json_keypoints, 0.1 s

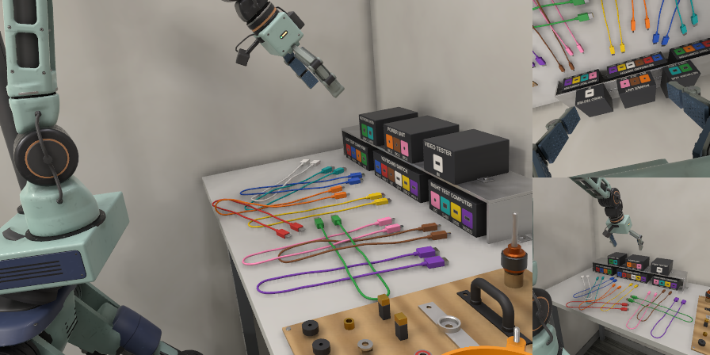R 578 126 278, 58 13 -81, -21 98 1, 138. Base. Camera 447 -896 444, -2 95 -32, 99 -3 -14
{"arm": {"points": [508.6, 110.5, 374.6, 594.5, 49.1, 277.2, 560.7, 203.5, 278.2]}, "base": [0.0, 0.0, 0.000]}

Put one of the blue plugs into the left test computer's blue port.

{"arm": {"points": [508.3, 110.8, 374.8, 594.2, 49.2, 277.4, 560.5, 203.6, 278.3]}, "base": [-5.1, 28.7, 0.000]}
